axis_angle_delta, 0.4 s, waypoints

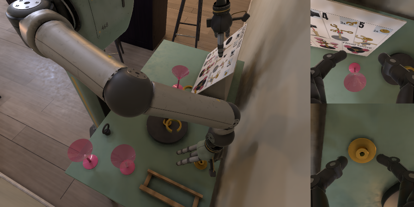R 632 -176 44, -1 -1 -100, -90 -44 1, 46, tips 0 -33 145, 23 102 129, 0 31 146, -23 101 131. L 519 201 303, 30 -2 -95, 21 -97 9, 50, tips 0 35 145, 23 -99 132, 0 -33 146, -23 -102 129. Base. Camera 570 -487 761, -28 53 -80, 88 48 1

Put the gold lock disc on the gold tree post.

right position: -0.2 0.0 -2.4; rotation: -0.81 -0.48 0.33 0.2; gripper: 4.6; thumb: 0.0 0.0 0.0; index: 0.0 0.0 0.0; middle: 0.0 0.0 0.0; ring: 0.0 0.3 -0.3
left position: 0.0 0.0 0.0; rotation: 0.99 0.15 -0.05 0.1; gripper: 5.0; thumb: 0.0 0.0 0.0; index: 0.0 -0.4 -0.4; middle: 0.0 0.0 0.0; ring: 0.0 0.1 0.0
base: 0.0 0.0 0.0
